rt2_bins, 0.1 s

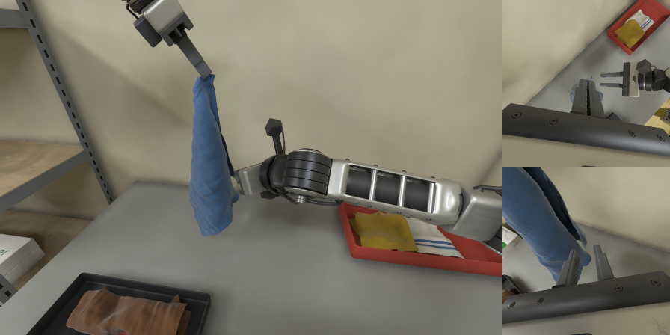R 544 -38 237, 78 37 -50, 43 -90 1, 25. L 574 37 460, 31 -49 -81, -93 -34 -15, 2. Base. Head -6 32. Camera 129 -9 513, 85 -8 -52, -10 -100 0

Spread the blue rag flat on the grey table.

0 129 129 127 120 124 133 197 128 128 128 128 128 128 255 128 128 128 128 128
